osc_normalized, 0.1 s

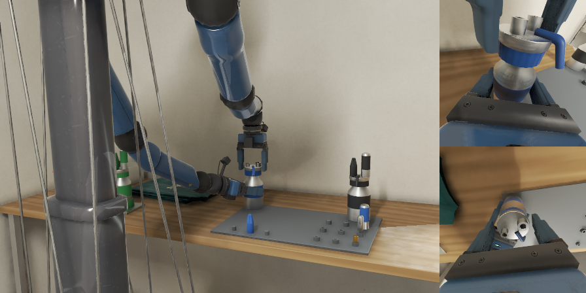R 655 -14 999, 0 0 -100, 13 -99 0, 78. L 656 -15 916, 83 -49 -26, -51 -86 -1, 71. Base. Camera -775 -730 1338, 85 51 -16, 51 -86 -3

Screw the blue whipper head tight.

[0.002, 0.000, 0.002, 0.001, 0.000, 0.004, -0.11, 0.000, 0.000, 0.000, 0.000, 0.000, 0.000, -0.27, 0.000, 0.000, 0.000]
